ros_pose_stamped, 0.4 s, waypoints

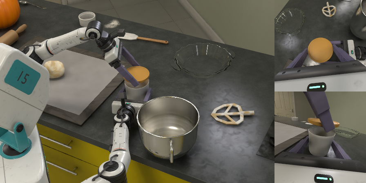R 572 368 45, 49 86 -16, 87 -50 0, 96. L 571 370 126, 54 -19 -82, -34 -94 0, 109. Camera 179 -1087 1235, 20 76 -62, 95 -30 -5
right_pose: {position: {x: 0.5719, y: 0.3681, z: 0.0454}, orientation: {x: -0.659, y: -0.381, z: -0.562, w: 0.324}}
right_gripper: {position: 0.0963}
left_pose: {position: {x: 0.5715, y: 0.3702, z: 0.1263}, orientation: {x: 0.940, y: -0.163, z: 0.296, w: 0.052}}
left_gripper: {position: 0.1093}

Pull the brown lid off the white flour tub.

right_pose: {position: {x: 0.5719, y: 0.3679, z: 0.0444}, orientation: {x: -0.659, y: -0.381, z: -0.562, w: 0.324}}
right_gripper: {position: 0.1280}
left_pose: {position: {x: 0.5861, y: 0.3621, z: 0.1262}, orientation: {x: 0.940, y: -0.162, z: 0.296, w: 0.052}}
left_gripper: {position: 0.1005}
